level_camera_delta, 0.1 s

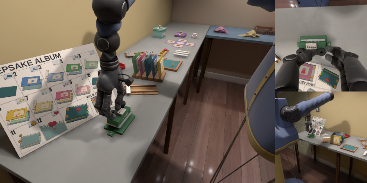R -88 414 523, 0 100 0, -50 0 -86, 28, tips 0 -26 177, 15 24 178, -15 24 178. Base. Camera 509, 1 54 84, 100 -1 0

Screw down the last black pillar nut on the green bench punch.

R499499500500453500500t500500500i500500500m500500500 B500500500
